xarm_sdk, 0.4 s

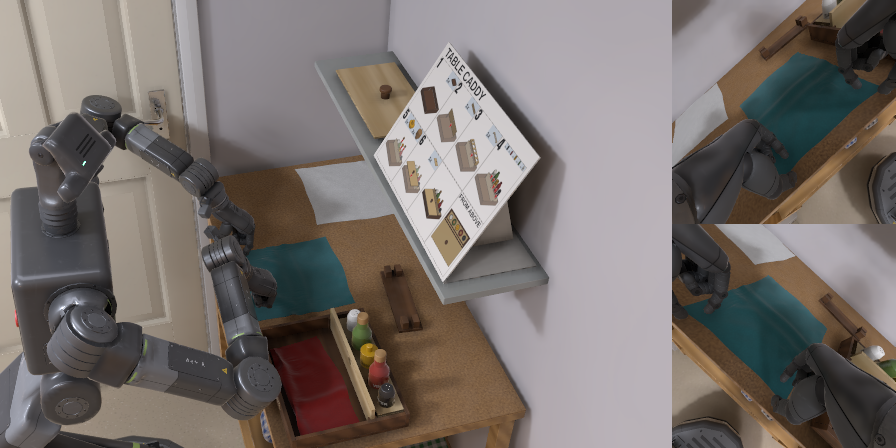R 378 89 31, -18 6 -98, 96 22 -16, 12, tips 15 28 124, 15 66 126, 7 44 75, -10 40 66, -21 39 60. L 375 271 32, -18 -7 -98, -97 20 16, 11, tips 15 -28 125, 15 -65 125, 7 -43 74, -10 -40 66, -21 -40 59. Base. Camera 142 -1325 1468, 22 73 -64, 96 -28 2
right.set_servo_cartesian([378.2, 88.6, 31.3, -170.6, -5.8, 101.7])
right.set_gripper_position(105)
right.move_thumb(15.2, 27.9, 123.8)
right.move_index(14.8, 65.5, 125.5)
right.move_middle(6.6, 44.0, 74.6)
right.move_ring(-9.8, 39.9, 65.9)
right.move_little(-21.4, 39.1, 59.6)
left.set_servo_cartesian([374.8, 270.6, 31.7, 170.5, -5.8, -100.5])
left.set_gripper_position(97)
left.move_thumb(15.0, -28.0, 124.5)
left.move_index(15.1, -64.5, 125.4)
left.move_middle(6.6, -43.2, 73.9)
left.move_ring(-10.2, -40.0, 65.9)
left.move_little(-21.2, -39.5, 59.3)
base.move(0.0, 0.0, 0.0)

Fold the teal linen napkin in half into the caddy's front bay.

right.set_servo_cartesian([433.9, 89.1, 35.5, -175.1, -4.0, 103.1])
right.set_gripper_position(104)
right.move_thumb(15.2, 28.4, 124.7)
right.move_index(14.3, 65.1, 125.6)
right.move_middle(6.5, 43.8, 74.3)
right.move_ring(-9.8, 39.9, 66.0)
right.move_little(-21.2, 38.6, 59.5)
left.set_servo_cartesian([431.3, 270.6, 34.8, 174.6, -4.1, -101.8])
left.set_gripper_position(94)
left.move_thumb(14.9, -28.1, 124.5)
left.move_index(15.0, -64.5, 125.3)
left.move_middle(5.8, -43.3, 73.3)
left.move_ring(-10.3, -39.9, 65.8)
left.move_little(-21.7, -39.6, 58.7)
